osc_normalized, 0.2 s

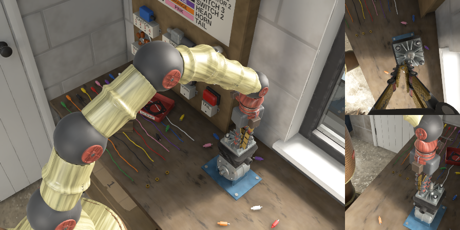R 567 -378 257, 1 1 -100, 74 -67 0, 12. Base. Camera -320 -410 1306, 65 21 -73, 32 -95 2

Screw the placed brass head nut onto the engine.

[0.001, -0.005, 0.000, 0.002, 0.002, -0.684, 0.90, 0.000, 0.000, 0.000]
